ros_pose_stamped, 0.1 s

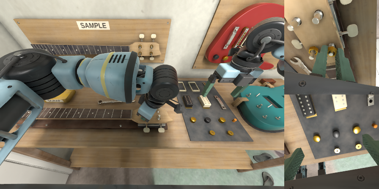R 479 -309 1016, 0 0 -100, -1 -100 0, 110. L 426 -11 935, 13 22 -97, -85 52 0, 16. Base. Camera 198 0 1303, 69 0 -72, 1 -100 0
right_pose: {position: {x: 0.4793, y: -0.3089, z: 1.0159}, orientation: {x: 1.000, y: -0.003, z: -0.001, w: 0.000}}
right_gripper: {position: 0.1095}
left_pose: {position: {x: 0.4262, y: -0.0106, z: 0.9348}, orientation: {x: -0.486, y: 0.865, z: 0.063, w: 0.110}}
left_gripper: {position: 0.0160}
base: {forward: 0.0000, left: 0.0000, turn_left: 0.000}

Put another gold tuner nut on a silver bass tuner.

right_gripper: {position: 0.1091}
left_pose: {position: {x: 0.4262, y: -0.0106, z: 0.9298}, orientation: {x: -0.486, y: 0.865, z: 0.063, w: 0.110}}
left_gripper: {position: 0.0000}
base: {forward: 0.0001, left: 0.0002, turn_left: 0.000}
